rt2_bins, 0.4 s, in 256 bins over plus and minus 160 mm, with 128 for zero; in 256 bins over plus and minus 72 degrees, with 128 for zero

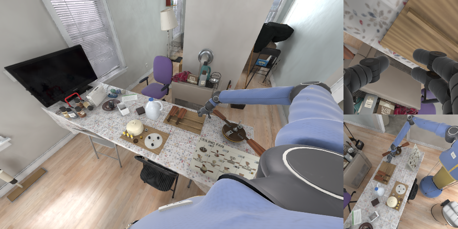R 759 -654 903, 42 -25 -87, 28 95 -14, 34, tips 0 -29 176, 15 27 178, -15 27 178. Base. Head -23 46. Camera 130 -42 1742, 64 -27 -72, -39 -92 0

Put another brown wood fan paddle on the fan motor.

0 171 193 127 140 123 115 198 128 128 128 128 128 128 128 128 128 128 128 128 128 128
